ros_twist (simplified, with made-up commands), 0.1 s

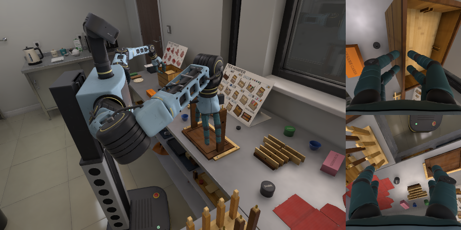R 411 -299 340, 0 0 -100, 0 100 0, 112, tips 19 -66 131, 19 66 131, -19 66 131, -19 -66 131. L 328 783 175, 36 14 -92, 86 33 39, 15, tips 19 16 131, 19 -15 131, -19 -15 131, -19 16 131. Base. Camera 257 -821 753, 6 84 -54, 99 -13 -9

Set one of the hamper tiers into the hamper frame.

right_twist: {linear: {x: 0.000, y: 0.000, z: 0.000}, angular: {x: 0.00, y: 0.00, z: 0.00}}
right_gripper: {position: 0.112}
right_thumb: {thumb_x: 0.000, thumb_y: 0.000, thumb_z: 0.000}
right_index: {index_x: 0.000, index_y: 0.000, index_z: 0.000}
right_middle: {middle_x: 0.000, middle_y: 0.000, middle_z: 0.000}
right_ring: {ring_x: 0.000, ring_y: 0.000, ring_z: 0.000}
left_twist: {linear: {x: 0.003, y: -0.002, z: -0.006}, angular: {x: 0.00, y: 0.00, z: 0.00}}
left_gripper: {position: 0.005}
left_thumb: {thumb_x: 0.000, thumb_y: -0.022, thumb_z: 0.001}
left_index: {index_x: 0.000, index_y: 0.018, index_z: 0.000}
left_middle: {middle_x: 0.000, middle_y: 0.018, middle_z: 0.000}
left_ring: {ring_x: 0.000, ring_y: -0.018, ring_z: 0.000}
cmd_vel: {linear: {x: 0.000, y: 0.000}, angular: {z: 0.00}}
